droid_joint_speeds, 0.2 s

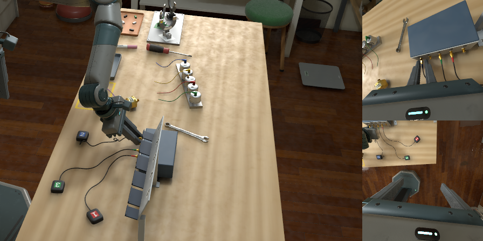R joints 122 56 -94 124 -63 98 -110, 446 -274 390, 0 0 -100, 0 -100 0, 128. L joints 90 15 -123 96 -124 78 -80, 681 143 31, 44 36 -82, 18 -93 -31, 14. Torso joints 735. Camera 1086 -1056 1136, -17 76 -63, 96 27 8

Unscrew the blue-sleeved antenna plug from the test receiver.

[0.00, -0.01, 0.00, 0.00, 0.00, 0.00, 0.01, 0.00, -0.03, -0.20, -0.08, -0.21, 0.13, 0.22, -0.16, 1.00, 0.001]
